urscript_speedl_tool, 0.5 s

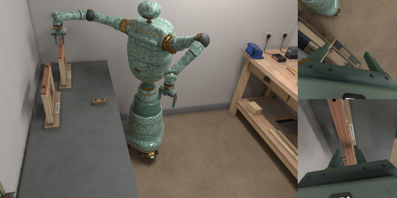R -652 867 1845, -1 100 0, 97 1 24, 40. L 192 1013 1341, 0 100 0, 75 0 -66, 110. Base. Camera 2021, 4 60 80, 100 -7 0

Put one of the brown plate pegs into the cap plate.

speedl(in_tool([-0.159, 0.105, -0.055, 0.00, 0.00, 0.00]), a=5) # right
rq_move(162) # right
speedl(in_tool([0.000, 0.000, 0.000, 0.00, 0.00, 0.00]), a=5) # left
rq_move(0) # left
set_base([0.000, 0.000, 0.000])
